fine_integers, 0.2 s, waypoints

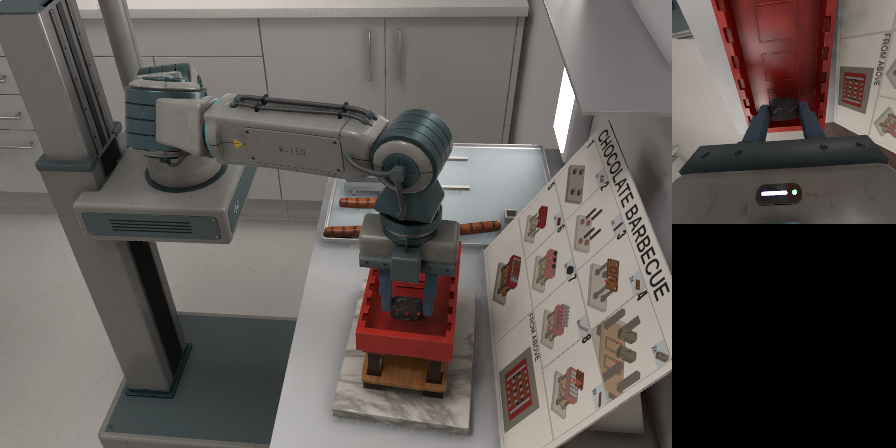R 514 -463 1041, 0 0 -100, 100 -8 0, 40. Base. Camera 521 -1031 1637, -12 76 -63, 99 12 -5
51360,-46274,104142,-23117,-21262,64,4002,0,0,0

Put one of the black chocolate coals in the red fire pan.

51501,-46115,102286,-23109,-21264,51,3003,3,-5,0
